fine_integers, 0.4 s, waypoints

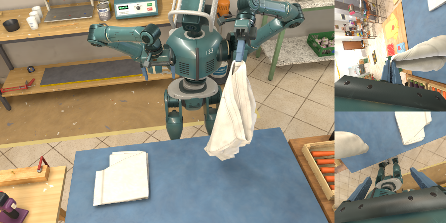R 317 -184 532, -4 9 -100, -13 -99 -8, 107. L 468 100 698, 77 -27 -58, -48 35 -80, 3. Base. Camera 1270 -158 1289, -70 -1 -72, 6 100 -6
31711,-18431,53231,-30480,1955,641,10700,46790,10046,69768,-11942,20363,-9263,297,0,0,0

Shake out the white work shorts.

32783,-20045,51522,-28956,4507,1415,10400,45704,9544,69592,-9836,21923,-10332,491,-20,9,0
